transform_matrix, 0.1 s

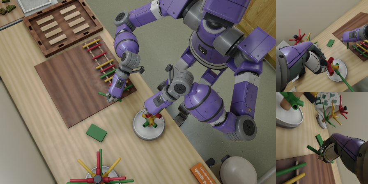R 522 -151 91, 31 -30 -90, 80 59 8, 6, tips 15 37 124, 24 58 125, 6 58 125, -10 43 56. L 467 61 261, -16 1 -99, -95 26 16, 23, tips 16 -24 124, 24 -61 125, 7 -63 125, -10 -43 55. Base. Camera 817 237 1266, -32 -25 -92, -72 69 6
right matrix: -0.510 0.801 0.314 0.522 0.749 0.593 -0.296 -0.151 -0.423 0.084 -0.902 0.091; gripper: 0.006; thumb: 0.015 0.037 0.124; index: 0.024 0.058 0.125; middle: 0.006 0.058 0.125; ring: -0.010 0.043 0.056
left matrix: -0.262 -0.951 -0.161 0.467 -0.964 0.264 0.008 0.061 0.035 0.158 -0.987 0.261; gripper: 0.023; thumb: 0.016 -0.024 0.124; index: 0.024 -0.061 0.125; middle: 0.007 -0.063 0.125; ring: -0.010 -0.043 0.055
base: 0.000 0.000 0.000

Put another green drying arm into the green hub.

right matrix: -0.361 0.846 0.393 0.503 0.833 0.481 -0.272 -0.105 -0.419 0.229 -0.879 0.097; gripper: 0.000; thumb: 0.018 0.062 0.112; index: 0.022 0.045 0.120; middle: 0.005 0.045 0.119; ring: -0.010 0.042 0.057
left matrix: -0.261 -0.950 -0.173 0.467 -0.965 0.263 0.012 0.062 0.034 0.170 -0.985 0.256; gripper: 0.008; thumb: 0.019 -0.053 0.114; index: 0.022 -0.049 0.121; middle: 0.006 -0.052 0.121
